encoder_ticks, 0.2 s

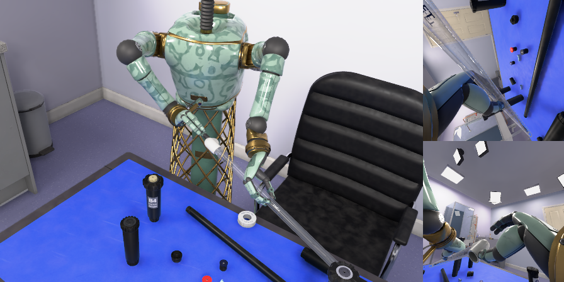R joints 109 1 37 116 -24 92 4, 435 76 260, 54 79 -30, 65 -17 74, 47, tips 13 9 105, 18 69 106, 4 69 105. L joints 124 12 6 94 18 36 -90, 562 270 179, 47 67 -58, -82 57 -1, 13, tips 12 -25 104, 16 -53 105, 3 -50 105. Torso joints 663. Camera 1330 227 848, -82 -12 -56, -18 98 6
3284,2060,2466,3369,1779,3092,2099,47,13,9,105,18,69,106,4,69,105,3459,2190,2120,3114,2256,2454,1023,13,12,-25,104,16,-53,105,3,-50,105,663

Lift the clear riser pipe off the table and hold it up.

3300,2007,2310,3276,1586,3123,2035,48,13,9,105,18,69,106,4,69,105,3460,2189,2120,3115,2257,2456,1023,0,14,-46,97,16,-36,99,4,-47,104,663
